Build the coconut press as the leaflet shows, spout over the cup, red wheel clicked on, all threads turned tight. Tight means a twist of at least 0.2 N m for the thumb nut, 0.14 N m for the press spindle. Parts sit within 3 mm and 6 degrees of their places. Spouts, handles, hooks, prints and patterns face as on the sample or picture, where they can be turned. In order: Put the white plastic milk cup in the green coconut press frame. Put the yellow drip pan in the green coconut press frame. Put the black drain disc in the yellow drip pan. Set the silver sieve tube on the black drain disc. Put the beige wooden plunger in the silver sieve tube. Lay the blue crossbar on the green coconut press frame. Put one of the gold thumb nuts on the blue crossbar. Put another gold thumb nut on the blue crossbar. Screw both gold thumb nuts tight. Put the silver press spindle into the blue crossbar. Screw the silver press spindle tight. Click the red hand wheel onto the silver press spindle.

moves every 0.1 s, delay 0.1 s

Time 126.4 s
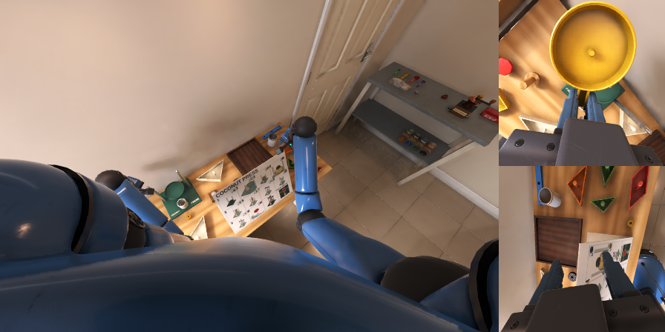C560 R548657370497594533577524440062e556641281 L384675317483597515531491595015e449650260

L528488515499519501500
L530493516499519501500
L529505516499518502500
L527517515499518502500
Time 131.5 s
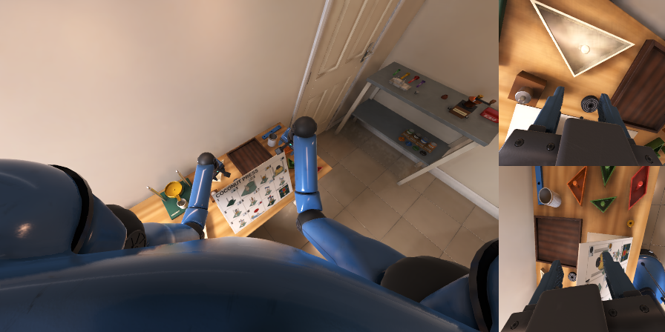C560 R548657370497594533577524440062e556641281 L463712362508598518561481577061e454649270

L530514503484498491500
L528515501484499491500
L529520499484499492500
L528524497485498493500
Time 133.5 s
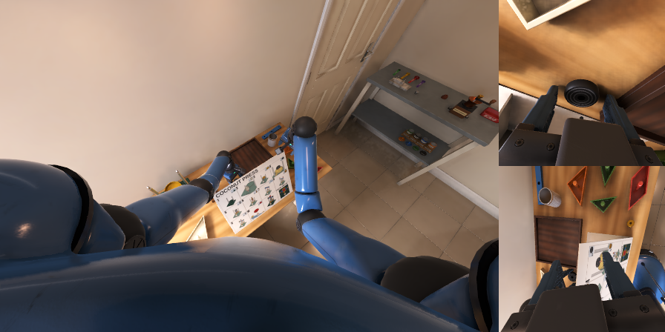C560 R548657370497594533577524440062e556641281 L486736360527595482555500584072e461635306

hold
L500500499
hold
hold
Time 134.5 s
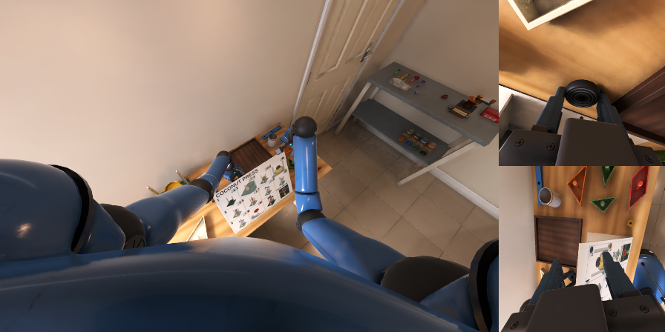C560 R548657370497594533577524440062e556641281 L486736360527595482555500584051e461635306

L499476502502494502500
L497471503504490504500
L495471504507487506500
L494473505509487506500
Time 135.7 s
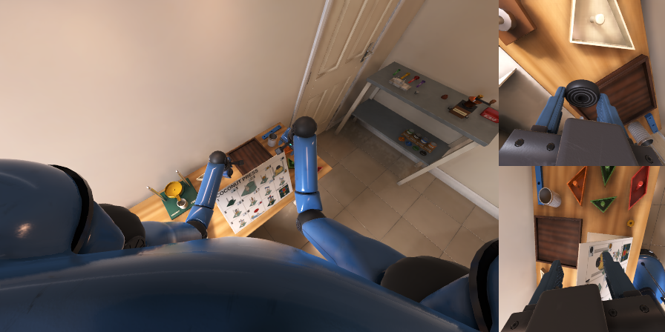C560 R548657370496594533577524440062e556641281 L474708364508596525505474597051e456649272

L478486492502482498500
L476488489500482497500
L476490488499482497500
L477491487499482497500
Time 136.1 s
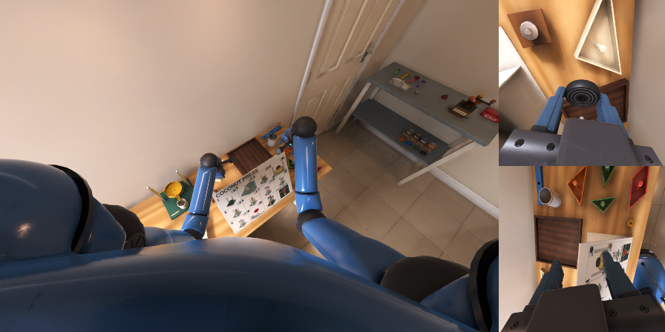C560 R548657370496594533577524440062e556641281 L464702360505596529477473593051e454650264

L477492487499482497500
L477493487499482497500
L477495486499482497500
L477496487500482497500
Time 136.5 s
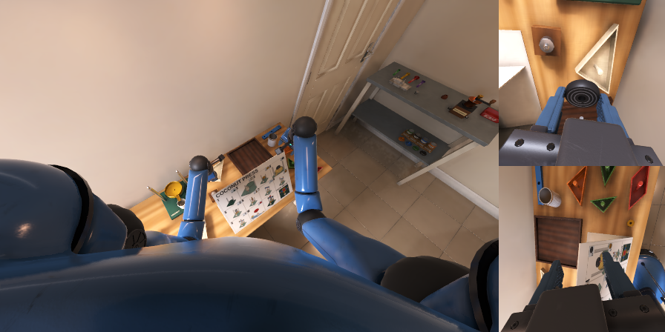C560 R548657370496594533577524440062e556641281 L454698354501596529450476583051e453650258

L477496487500482497500
L477496487500482498500
L476498487500481498500
L476498488500481497500
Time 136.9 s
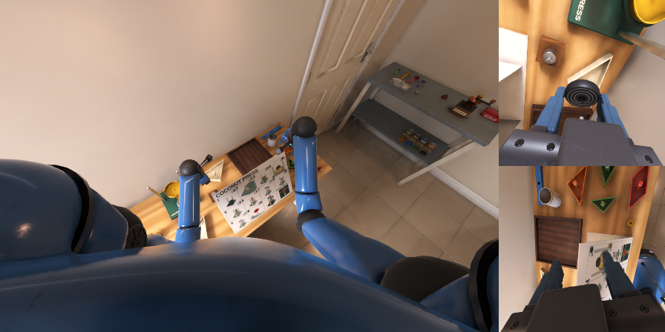C560 R548657370497594533577524440062e556641281 L443697348497596529428478566051e454650253

L476499488500482497500
L475500489500482498500
L474500490501482498500
L473501491501482498500
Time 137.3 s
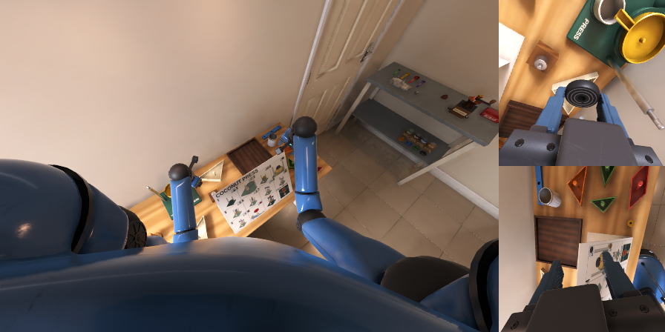C560 R548657370497594533577524440062e556641281 L432697343494596528411482542051e455650250

L472502491501482498500
L472503492500482497500
L471504494500482497500
L470506497501481497500
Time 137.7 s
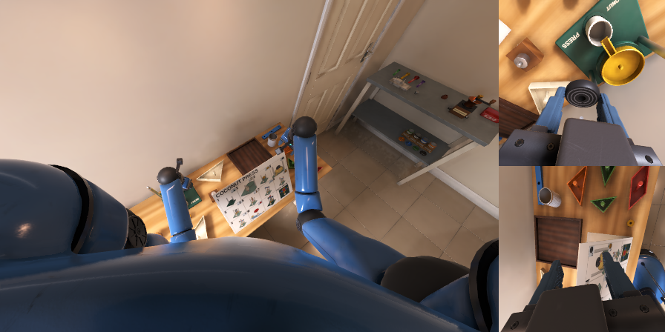C560 R548657370496594533577524440062e556641281 L420698339491596526402486515051e456650250

L470508498501481496500
L469510501502482496500
L469513505503482496500
L471518508504482495500
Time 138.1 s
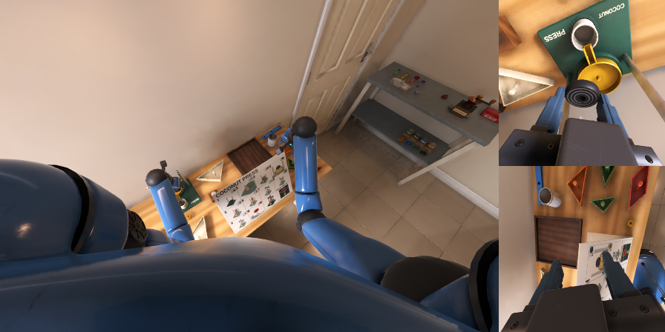C560 R548657370496594533577524440062e556641281 L406702339489596526401493486051e454650255

L474523510505483496500
L483524508504488498500
L492522504502492499500
L498513502
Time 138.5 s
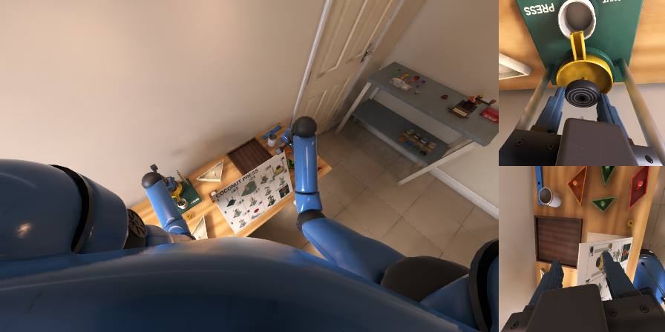C560 R548657370497594533577524440062e556641281 L396712342489595529406500465051e451650261

L500503500501499500500
hold
hold
L500502501
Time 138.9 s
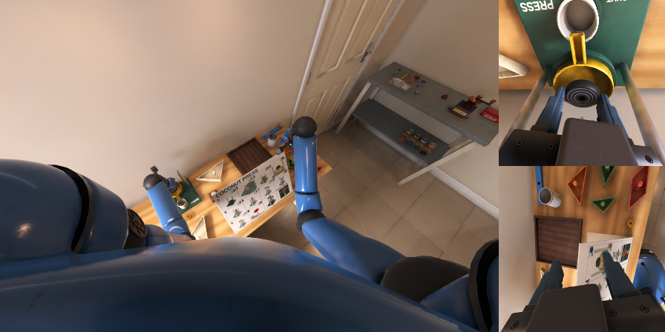C560 R548657370497594533577524440062e556641281 L396714343488595530407500462051e450650261

L500504501500501500500
L500505501
L500507500
L500509500
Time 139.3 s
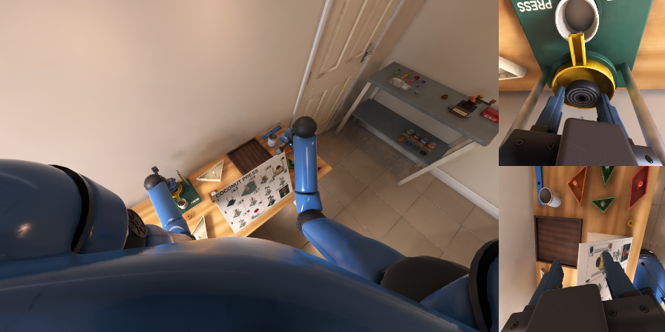C560 R548657370497594533577524440062e556641281 L396717343488595530407500463051e450650261

L500508500
L500506499
L500504499
hold
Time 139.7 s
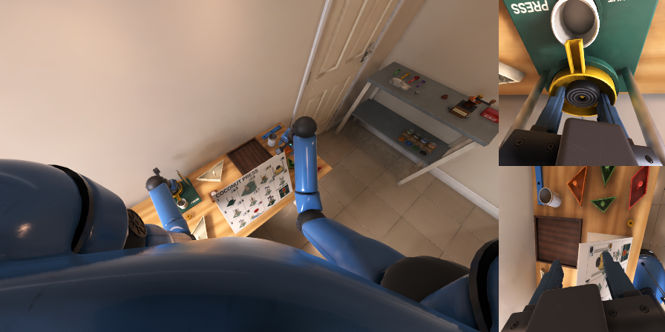C560 R548657370497594533577524440062e556641281 L396720343488595530407500463051e449650262

hold
L501501500500500500510
L501501500500500500508
hold
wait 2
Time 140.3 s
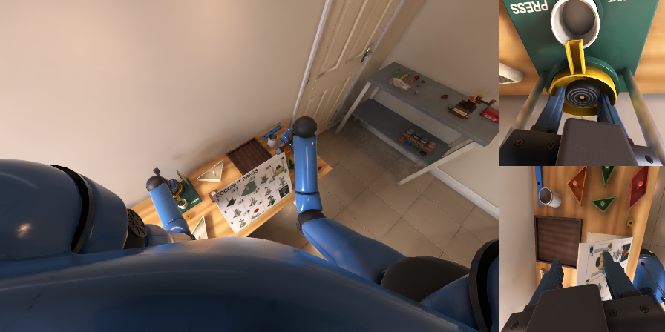C560 R548657370497594533577524440062e556641281 L396720343488595530407500463056e449650262

hold
L500497500
L500486500500501500500
L500474499500503501500
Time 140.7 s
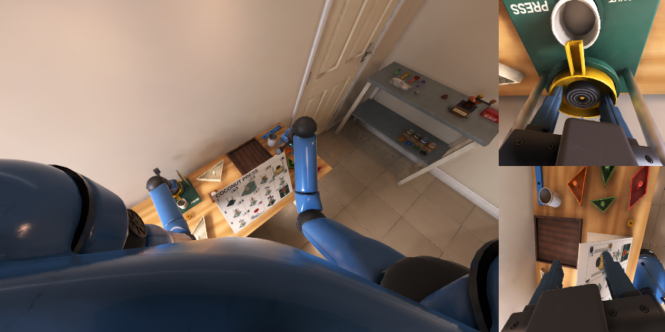C560 R548657370497594533577524440062e556641281 L396720343488595530407500463059e449650262

L500465499499509503500
L501460499498515505500
L503460499497518507500
L504463499497518507500
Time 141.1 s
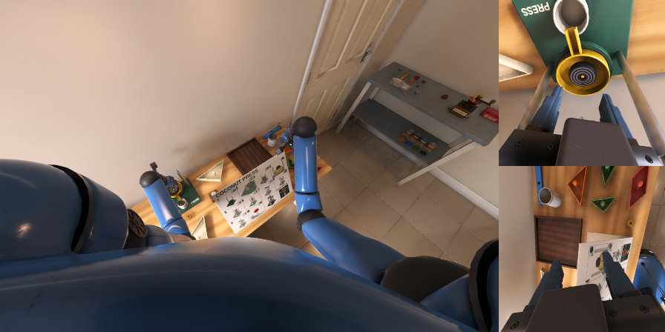C560 R548657370497594533577524440062e556641281 L396705343488595530403495476059e451650260

L506467500497518506500
L508469501497518506500
L511471502497518506500
L513473503497518506500
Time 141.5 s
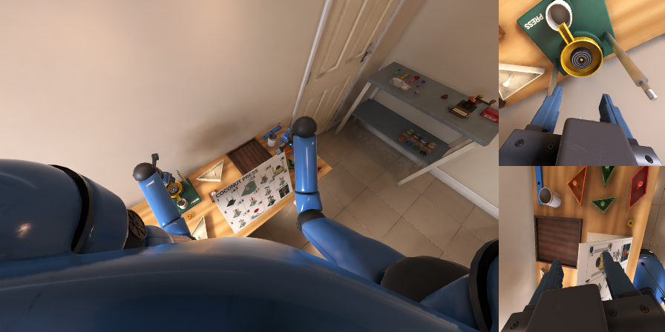C560 R548657370497594533577524440062e556641281 L399690342486595529401484504059e451650260

L517478506498518505500
L520482510498518504500
L522487513498518503500
L524491515499518503500
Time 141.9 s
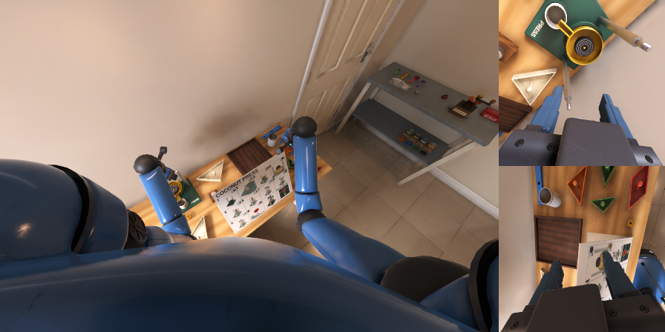C560 R548657370497594533577524440062e556641281 L406680345487595530408477532059e451650262

L524496517499518504500
L524499518499518504500
L524502519500518503500
L524504520500518503500
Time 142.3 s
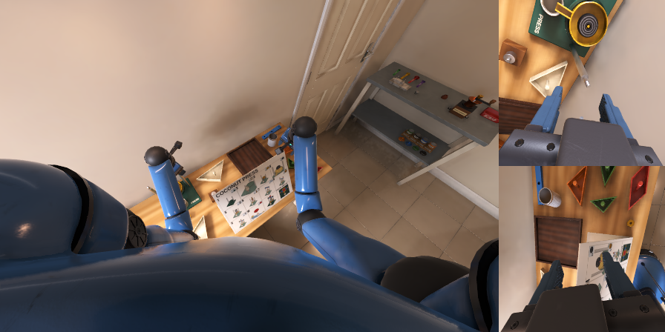C560 R548657370497594533577524440062e556641281 L417677353490595531422473557059e450650265

L525506520500518503500
L525507521500517503500
L526510523500518504500
L527512523500518504500
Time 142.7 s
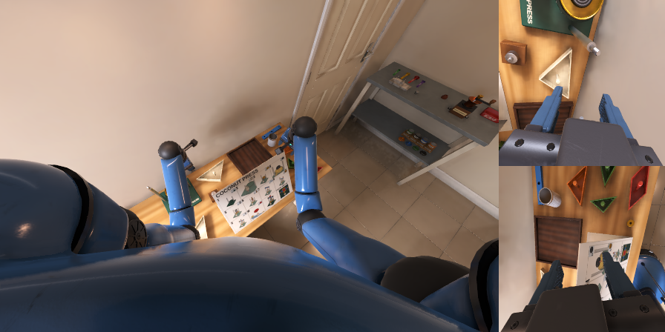C560 R548657370497594533577524440062e556641281 L428680362494594533442470576059e450649269

L524512519500514504500
L519511514500510503500
L510506507500505501500
hold
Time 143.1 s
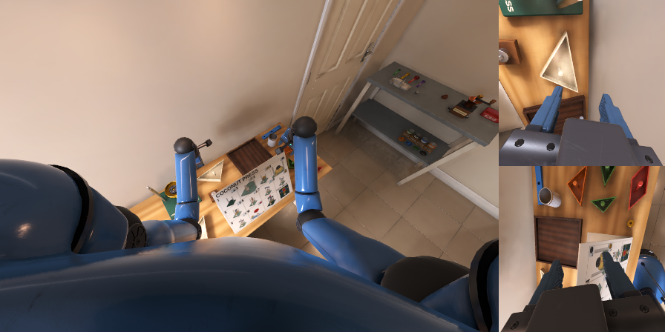C560 R548657370497594533577524440062e556641281 L438686371495594533463467587059e451648274

hold
hold
L500500500
B501498500
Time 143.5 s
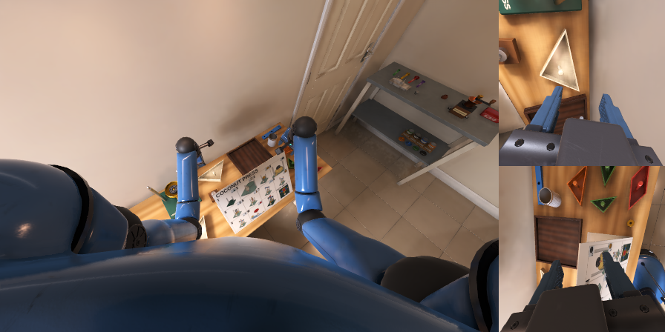C560 R548657370497594533577524440062e556641281 L439686371496594533464467587059e451648274

B504494502
B509487504
B515480506
B520474507
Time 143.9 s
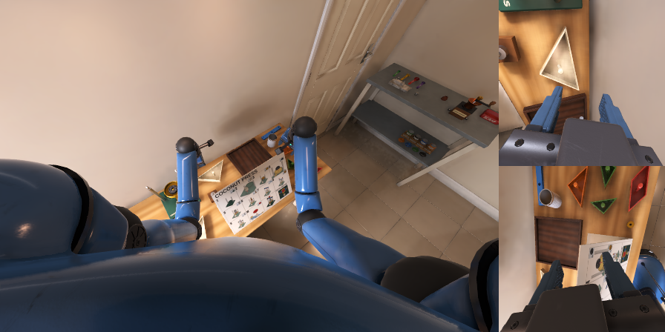C560 R548657370497594533577524440062e558641282 L440686372496594534463467587059e453648275

B523468508
B526463509
B530459511
B532457512
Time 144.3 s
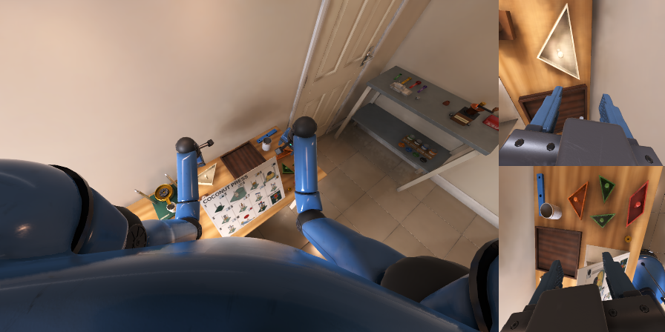C560 R548657370497594533577524440062e556641281 L439686371496594533463467587059e451648274

B533455513
B534454513
B535453513
B534454513
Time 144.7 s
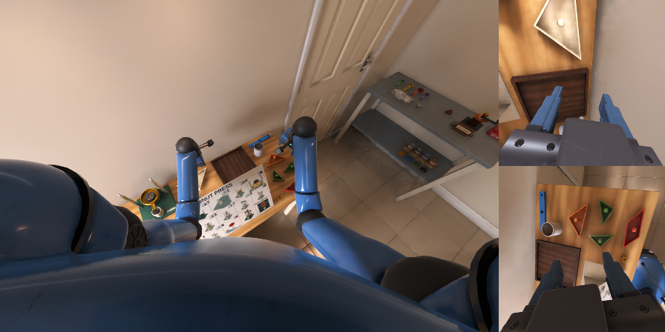C560 R548657370497594533577524440062e557641281 L439686371496594534463467587059e451648275

B533455512
B531458511
B528462510
B524467510
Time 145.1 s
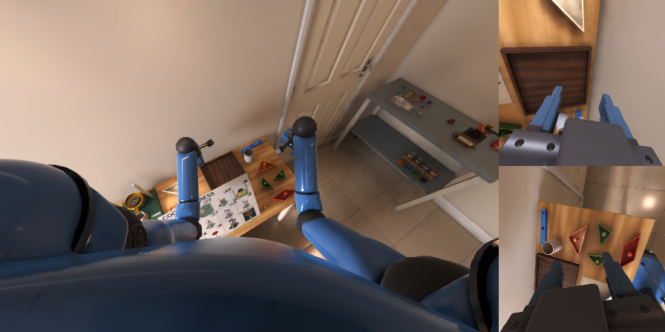C560 R548657370496594533577524440062e556641280 L439686371495594533463467587059e450648274

B521472508
B517477506
B512483505
B507490503
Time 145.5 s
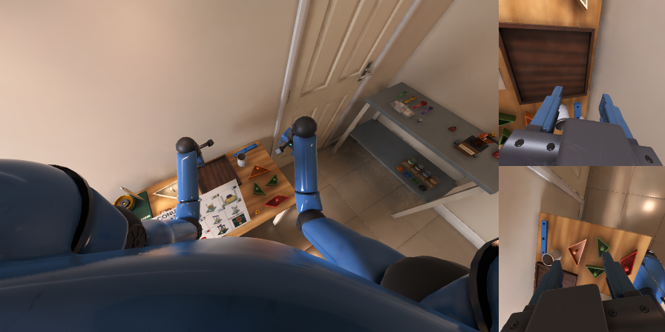C560 R548657370496594533577524440062e556641280 L439686371495594533463467587059e450648274

hold
hold
hold
hold
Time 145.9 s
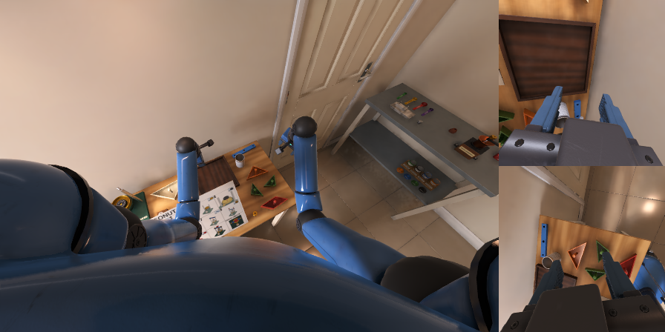C560 R548657370496594533577524440062e556641281 L439686371495594533463467587059e450648274

L501500500500501500500
hold
hold
hold
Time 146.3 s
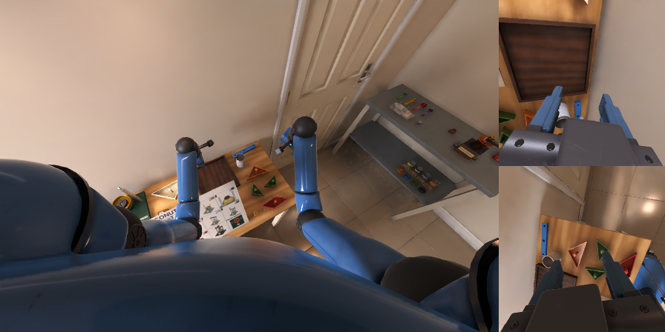C560 R548657370497594533577524440062e556641281 L439686371496594534464467587059e451648274

hold
R500499498 L500500500500501500500
R511500494500502500500 L509503503500505502500
R523502490500505500500 L520506506500510504500
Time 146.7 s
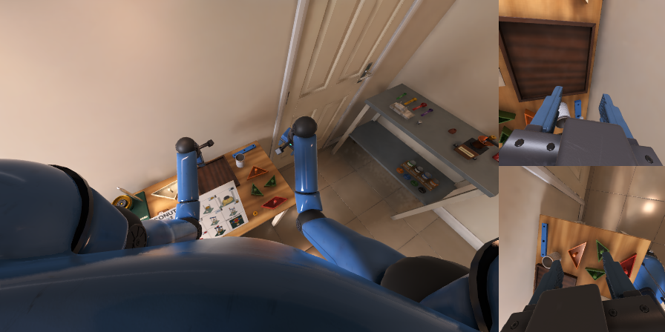C560 R548657370497594533577524440062e557641281 L439686371496594533465467588059e451648274

R536503485500509500500 L526507507500514506500
R544503480500512500500 L527507507500517506500
R547504478500513501500 L526506507500518506500
R546503478501514501500 L523506507500517505500
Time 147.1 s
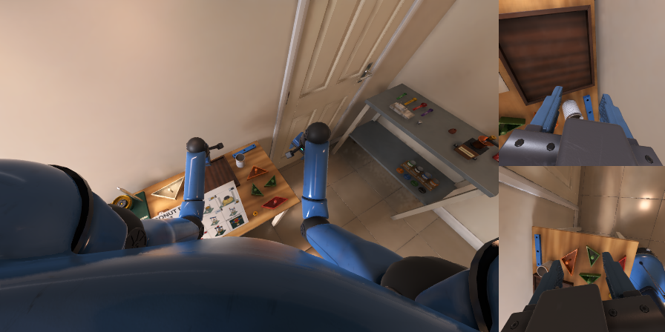C560 R562658363501594534568524431062e561643274 L449689374496594534486466593059e453648275

R545502478500515500500 L521506507500517504500
R545503478499515500500 L521506506500517504500
R546503478500515501500 L521506506500517505500
R547503478500516501500 L521506506500517505500
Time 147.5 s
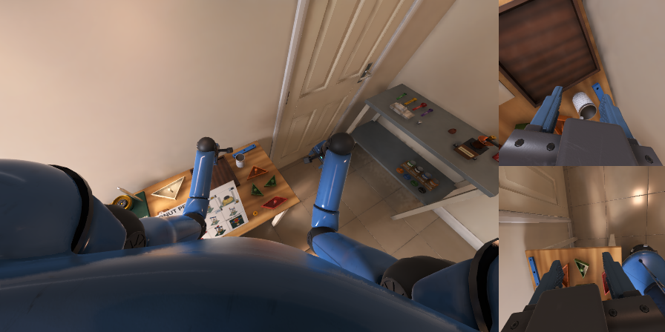C560 R583660354507594533551525418062e566646268 L460692378498594535514466593059e455647278

R547503478500515500500 L521505506500517505500
R547502478500515499500 L521505506500517505529
R546502479500514499500 L520506506500517506500
R543502480501512498500 L520506506500517506500
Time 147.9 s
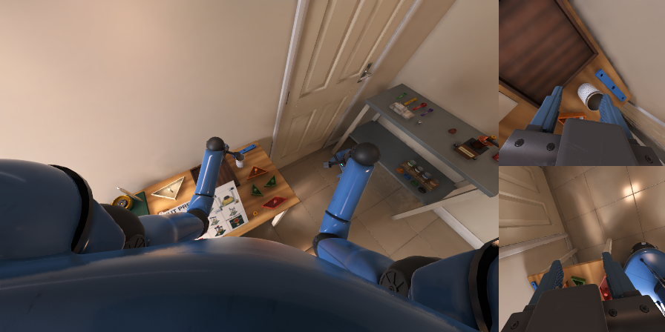C560 R604661344513594531530526408062e569647263 L469695380499594535541468586059e457646281

R535502484501508498500 L520506506500517507500
R525501489501505499500 L519506506500516508500
R513501494500503500500 L520507507500516509500
L519508507499516510500
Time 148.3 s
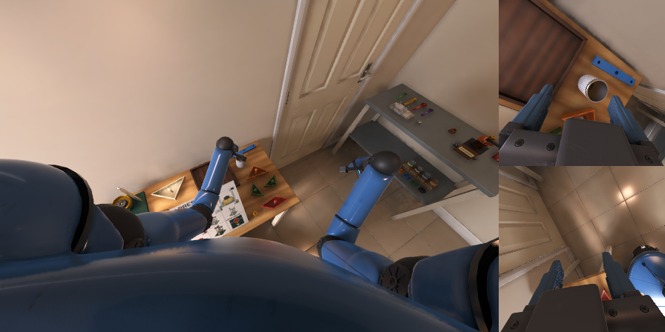C560 R620662337519593530518527405062e572647261 L478698383498594535565475572088e460645285

L519509507499515511500
L519511508499515511500
R500499500 L518514509498515511500
L515517510498514511500
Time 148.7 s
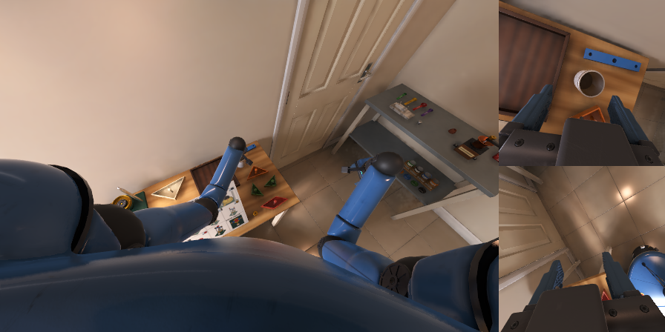C560 R621662336519594530517527405062e573647261 L486702387490593535583488554088e466642291

L508520509499510507500
L502519508499506503500
L499511504
hold
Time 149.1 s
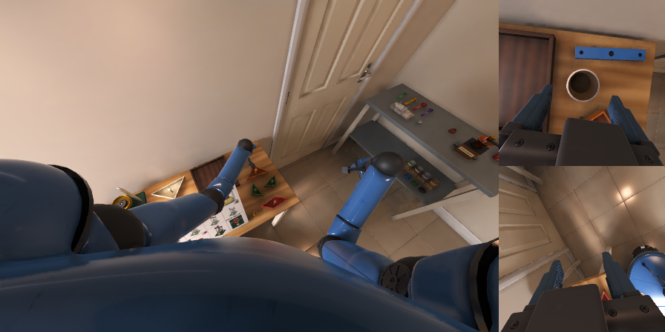C560 R621662336519594530517527405062e572647261 L490711391485593534592500540088e470638299

hold
hold
R500500500
L500500500
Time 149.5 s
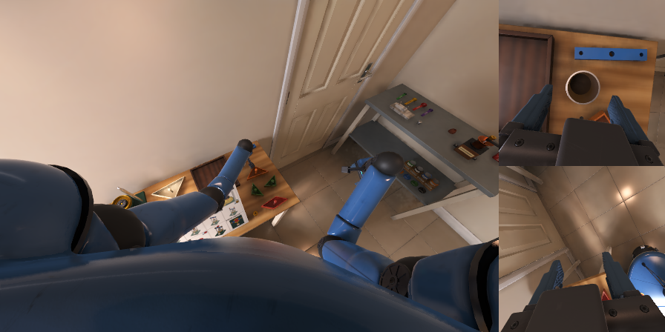C560 R621662337519594530517527405062e573647261 L490712391485593534592500540088e470638299

L499507503
L498519507501500501500
L497524510
L497522509
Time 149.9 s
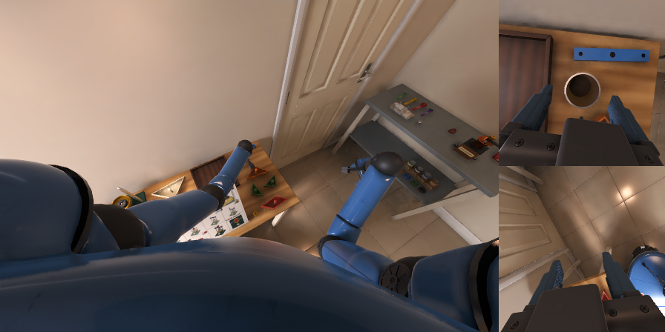C560 R621662337519594530517527405062e573647261 L490716393485592535592500540088e471636302

L498515506500500500465
L499507502
hold
hold
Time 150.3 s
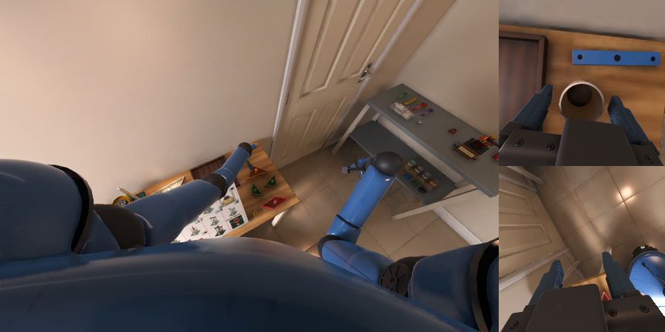C560 R621662337519594530517527405062e573647260 L489723395484592535592501540088e473631309

hold
L500500500
hold
hold
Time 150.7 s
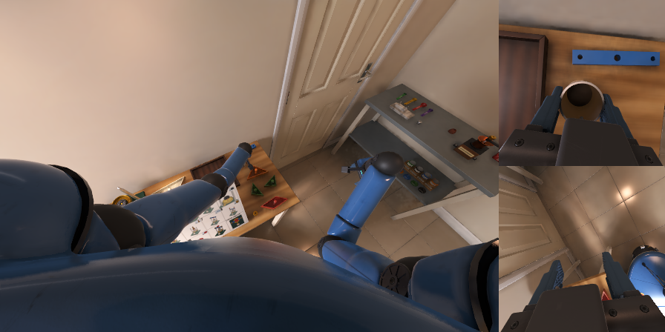C560 R621662337519594530517527405062e573647261 L489723396484592535592500540059e473631309

L500500500500500500493
L500500500500500500504
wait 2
L500489500500501499492
L501477500500503498500
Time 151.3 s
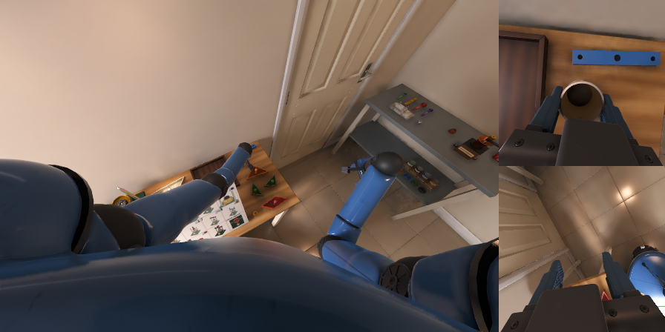C560 R621662337519594530517527405062e573647261 L489722395484592535592500540059e473631309

L504466497500506496500
L508459492499509493500
L510456489500512492500
L512455488500513493500
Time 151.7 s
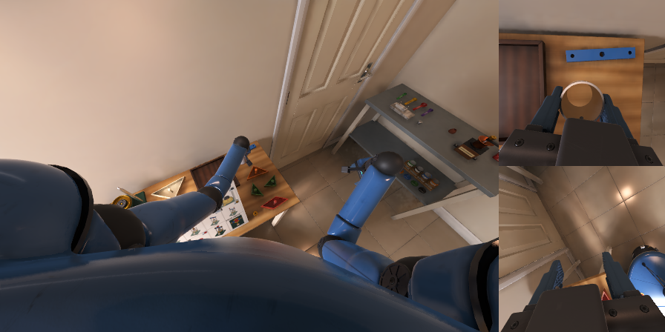C560 R621662337519594530517527405062e573647261 L492706393496593536595493529059e468638299

L513455487500513496500
L514455487500513499500
L514456487500513501500
L514455487501513502500
